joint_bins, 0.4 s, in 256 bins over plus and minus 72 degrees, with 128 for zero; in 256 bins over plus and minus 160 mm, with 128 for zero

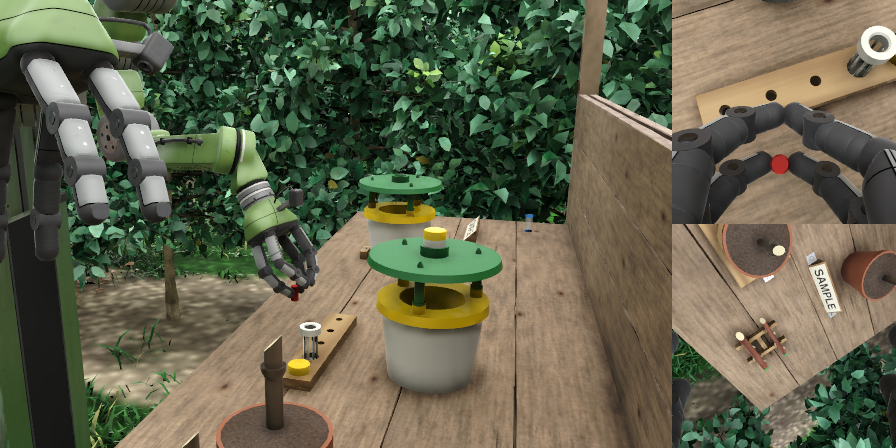R joints 60 -1 82 47 130 134 108, 343 -655 353, 19 -33 -93, 76 -55 35, 126, tips 18 -74 147, 18 74 147, -18 74 147, -18 -74 147. L joints -35 -43 47 92 19 -72 112, 400 -18 91, 48 -31 -82, -54 -84 0, 0, tips 19 6 146, 18 -7 146, -18 -15 147, -18 10 147. Torso joints 802. Base. Camera 540 -1032 453, -8 97 -25, 100 8 0

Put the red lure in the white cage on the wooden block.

128 128 128 128 128 128 128 255 128 128 128 128 128 128 128 128 128 128 128 128 115 153 134 108 132 116 132 1 128 128 128 128 128 128 128 128 128 128 128 128 128 128 128 128
